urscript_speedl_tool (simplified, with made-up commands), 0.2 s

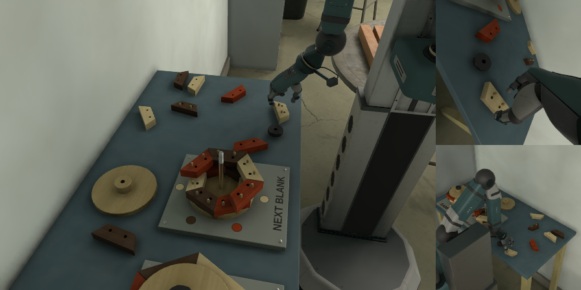R 197 577 853, 10 94 33, -99 14 -8, 31, tips 15 15 125, 15 78 125, 6 44 74. Base. Camera 631, -1 66 75, 100 1 0

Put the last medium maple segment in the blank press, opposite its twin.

speedl(in_tool([0.015, 0.008, 0.047, 0.00, 0.00, 0.00]), a=5)
rq_move(177)
set_thumb([0.000, 0.011, 0.000])
set_index([0.000, -0.010, 0.000])
set_middle([0.000, 0.000, 0.000])
set_base([0.000, 0.000, 0.00])
